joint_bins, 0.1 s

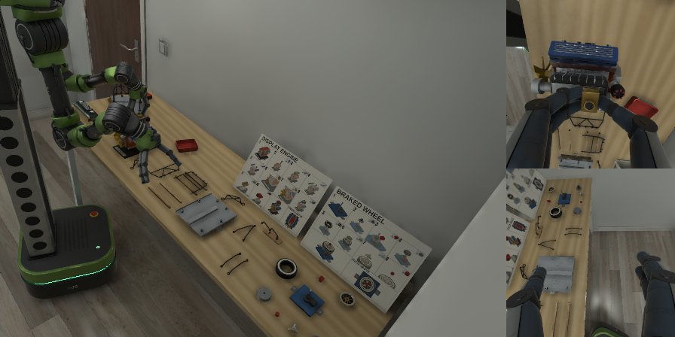R joints 57 5 128 37 -90 95, 402 -606 341, 30 -57 -77, -88 -47 0, 126, tips 0 -75 146, 12 74 147, -12 74 147. L joints -34 -4 121 -28 -90 -130, 426 42 197, -1 -8 -100, 93 37 -4, 18, tips 0 17 144, 12 -18 146, -12 -18 146. Torso joints 736. Base. Camera 185 -1602 1153, 40 69 -60, 91 -39 16

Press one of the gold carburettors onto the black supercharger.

128 128 128 128 128 128 255 128 128 128 128 128 128 128 128 128 128 127 127 128 129 129 6 128 134 131 128 123 130 128 123 131 128 128 128 128
